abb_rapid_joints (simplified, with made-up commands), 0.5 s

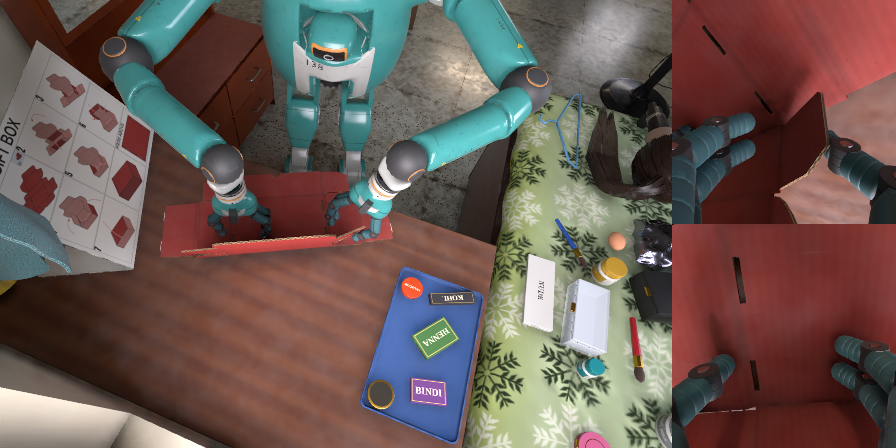R joints 79 51 -64 87 76 -83 -46, 535 -186 19, 0 1 -100, -13 99 1, 77, tips 0 -48 146, 12 47 147, -12 46 147. L joints 84 48 -67 91 86 -65 -62, 537 49 62, 7 -38 -92, 50 81 -30, 46, tips 0 33 145, 12 -30 147, -12 -30 147. Torso joints 434. Base. Camera 966 -8 796, -51 4 -86, -3 100 6
T_ROB_R: MoveAbsJ [79.0,51.5,-63.6,87.4,75.8,-83.5,-45.7], v10, fine, tool0;
T_ROB_R: g_MoveTo 76.9;
T_ROB_R: Set_thumb [0.0,-47.8,145.6];
T_ROB_R: Set_index [11.5,46.9,146.6];
T_ROB_R: Set_middle [-11.5,45.7,146.7];
T_ROB_L: MoveAbsJ [84.3,48.2,-66.6,90.8,85.8,-64.7,-61.8], v10, fine, tool0;
T_ROB_L: g_MoveTo 45.7;
T_ROB_L: Set_thumb [0.0,32.5,145.4];
T_ROB_L: Set_index [11.5,-30.3,147.0];
T_ROB_L: Set_middle [-11.5,-30.3,146.5];
Set_torso [434.2];
Set_base [0.0,0.0,0.0];

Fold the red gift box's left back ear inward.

T_ROB_R: MoveAbsJ [78.7,50.9,-64.4,86.6,74.7,-83.2,-45.6], v20, fine, tool0;
T_ROB_R: g_MoveTo 73.9;
T_ROB_R: Set_thumb [0.0,-48.3,146.1];
T_ROB_R: Set_index [11.5,36.2,146.6];
T_ROB_R: Set_middle [-11.5,50.1,147.3];
T_ROB_L: MoveAbsJ [86.2,43.0,-67.2,94.1,81.5,-66.0,-37.6], v150, fine, tool0;
T_ROB_L: g_MoveTo 44.0;
T_ROB_L: Set_thumb [0.0,31.2,145.3];
T_ROB_L: Set_index [11.5,-29.7,146.9];
T_ROB_L: Set_middle [-11.5,-30.6,146.6];
Set_torso [432.9];
Set_base [0.1,0.0,0.0];
